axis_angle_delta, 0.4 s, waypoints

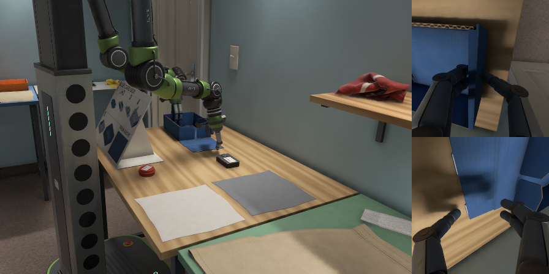R 458 -135 44, 30 40 -86, 20 86 47, 71, tips 0 -45 145, 12 44 146, -12 43 146. L 506 230 39, -5 -21 -98, 25 94 -21, 3, tips 0 8 142, 12 -12 145, -12 -12 145. Base. Camera -481 -1243 537, 60 74 -32, 78 -62 3

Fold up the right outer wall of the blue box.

right position: 0.0 0.0 0.0; gripper: 7.2; thumb: 0.0 0.0 0.0; index: 0.0 0.0 0.0; middle: 0.0 0.0 0.0
left position: 0.1 0.3 -0.2; rotation: -0.97 0.22 0.01 10.7; gripper: 0.0; thumb: 0.0 -1.6 -0.8; index: 0.0 1.5 -0.6; middle: 0.0 1.5 -0.6
base: 0.0 0.0 0.0
